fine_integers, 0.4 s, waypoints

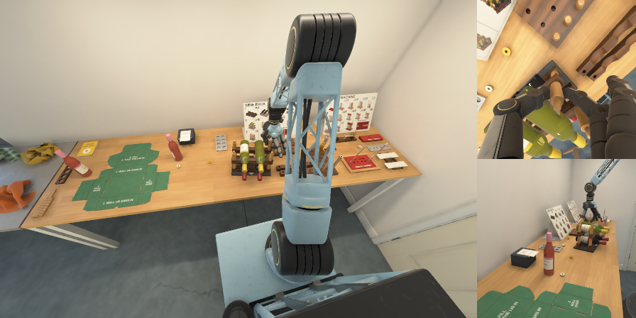R 658 -176 179, -5 -2 -100, -86 -51 5, 23, tips 0 -24 175, 30 100 175, 0 22 177, -30 106 171. Base. Camera 14 186 921, 61 -14 -78, -23 -97 0
65808,-17619,17906,26912,-15358,-452,2270,0,-2422,17522,3034,9986,17469,0,2178,17744,-3034,10626,17126,0,0,0

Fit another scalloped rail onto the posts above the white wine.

65811,-17617,21554,26913,-15359,-448,2930,0,-2759,17516,3034,11386,16569,0,2565,17757,-3034,11827,16310,0,0,0
